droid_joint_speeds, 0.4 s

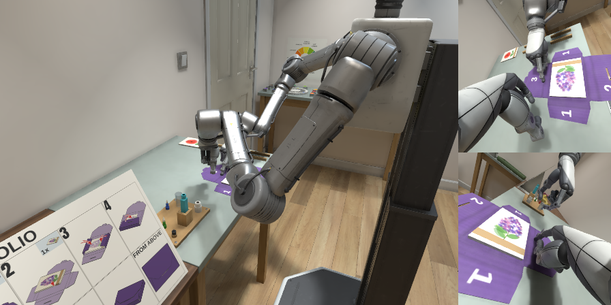R joints 59 46 -106 96 28 -1 33, 545 -72 798, 4 17 -99, 25 95 17, 0, tips 27 86 102, 31 120 130, 5 43 70, -11 41 63. L joints 23 29 -38 116 41 -83 -1, 528 113 880, -10 13 -99, -54 82 17, 19, tips 16 -26 122, 17 -75 124, 7 -47 80, -11 -43 72. Torso joints 825. Base. Camera 61 962 1398, 39 -82 -41, -90 -43 1

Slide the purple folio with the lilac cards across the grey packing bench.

[-0.20, 0.08, 0.17, 0.23, -0.15, -0.21, -0.02, 1.00, 0.000, 0.000, 0.000, 0.002, -0.003, 0.002, 0.000, 0.000, 0.000, 0.000, 0.000, 0.000, 0.13, -0.15, 0.03, -0.18, -0.23, -0.15, 0.42, 0.82, 0.000, 0.000, 0.000, 0.000, 0.000, 0.000, 0.000, 0.000, 0.000, 0.000, 0.000, 0.000, 0.000, 0.000, 0.000, 0.000]
